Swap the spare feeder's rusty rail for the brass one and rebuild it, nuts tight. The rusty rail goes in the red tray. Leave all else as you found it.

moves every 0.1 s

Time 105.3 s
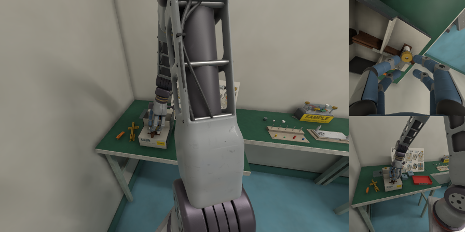C537 R472614381472596493524501403026t518479646i518521647m482521646r482478646e503483326 E450537

R499505504501542500500
R499505502500525500500
R500502501
hold
R500500500500500500500
R500500500
hold
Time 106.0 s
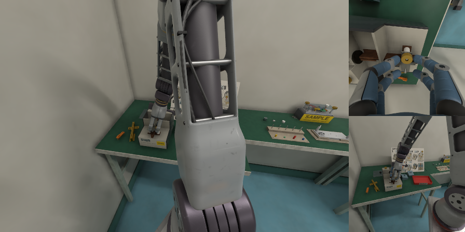C537 R472615382471596502494501400026t518479646i518521647m482521646r482478646e504482323 E450537

Rt500501500i500498500m500499500r500501500
R500500500500499500500t500504500i500495500m500496500r500504500
R500500500500498500500t500505500i500494500
R500500500500496500500t500505500m500496500r500504500
R500500499500494500500t500501500i500496499m500498500r500502500
R500500498500485500500t500505498i500490496m500493498r500507498
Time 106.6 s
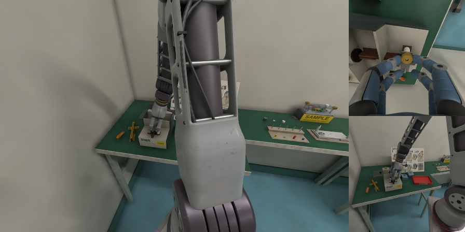C537 R472615382471596501498501400020t518483647i518519648m482517646r482483646e504482323 E450537

R501500497500473500500t500509496i500483493m500488495r500512495
R501500496500457500500t500511495i500482492m500486494r500514494
R502500495500445500500t500513496i500481493m500489496r500511496
R504500496500439500500t500512496m500494498r500506498
R505500496500437500500
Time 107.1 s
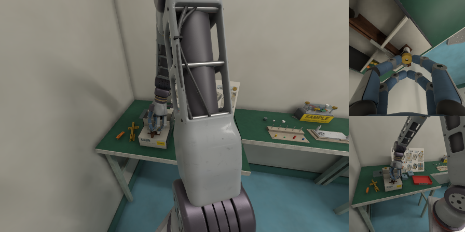C537 R473615379478596481569501428018t518483647i518517647m482506643r482493643e502486329 E450537

R506500497500437500500i500482493m500496498r500504498
R506500499500437500500t500510496i500484494m500497499r500503499
R506500500500437500500i500485494m500498499r500502499
R506500501500437500500t500509497i500486495m500499500r500501500
R506500503500438500500i500487496
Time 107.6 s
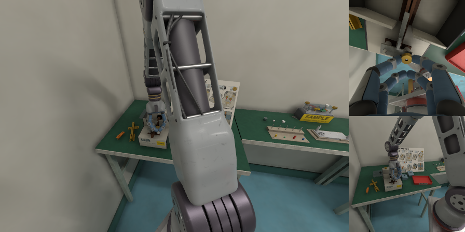C537 R477615378508596473595501530018t518483647i518517647m482506643r482493643e495489332 E450537

R505500504500438500500m500499500r500501500
R504500505500437500500t500509497i500488496m500500499r500500499
R503500506501437500500t500508497i500490496m500501500r500499500
R502500506501437500500i500491497m500502501r500498501
R501500506501438500500i500490497m500501501r500499501
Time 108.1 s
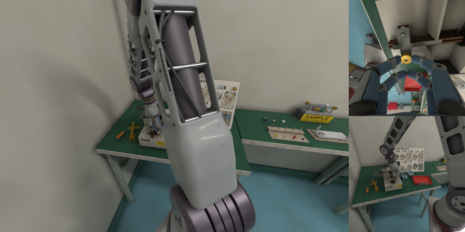C537 R480615382528596496515500599018t518482647i518517647m482508643r482492643e490486326 E450537

R499500506500438499500t500510496i500488495m500498499r500502499
R498500506500438499500i500488496
R496500505500437500500t500509497r500502499
R496500505500438501500t500510496i500487495m500498499r500502499
R496500503500446500500t500511496i500486495m500497499r500503499
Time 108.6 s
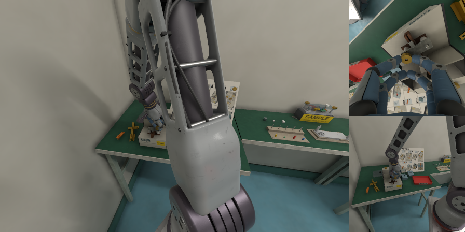C537 R478615385517596524418500558018t518483647i518517647m482507643r482492643e494481318 E450537

R496500502500456500500
R496500501500461500500i500485494m500497499r500503499
R497500501500465500500
R497500500500470500500
R497500500500473500500t500510496m500498499r500502499
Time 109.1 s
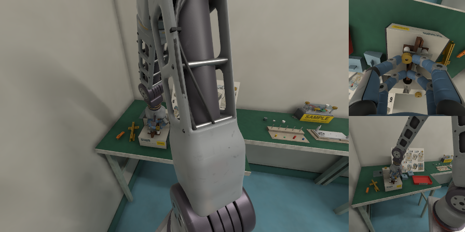C537 R476615386498596529400500494018t518483647i518517647m482506643r482493643e498479316 E450537

R498500499500474500500
R498500499500474500500i500486495
R497500499500474500500
R497500499500474500500
R498500498500473500500
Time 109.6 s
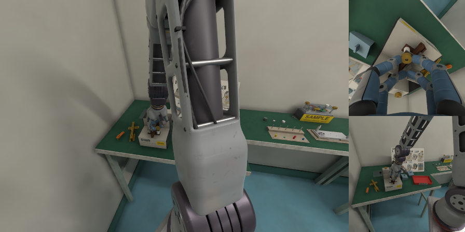C537 R474615386486596526413500451018t518483646i518517647m482506643r482493643e501479316 E450537

R498500498500473500500i500485494
R498500498500473500500
R498500498500470500500
R498500497500467500500m500497499r500503499
R498500498500476500500i501484494
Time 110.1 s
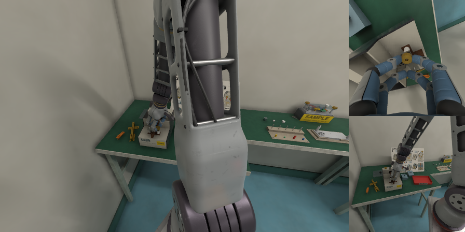C537 R473615384475596516448501415018t518483646i518517647m482506643r482493643e503480319 E450537

Ri501484494
R500500500500498500500t500511496i501484494
hold
hold
R500499500500504500500t500508497i501487496
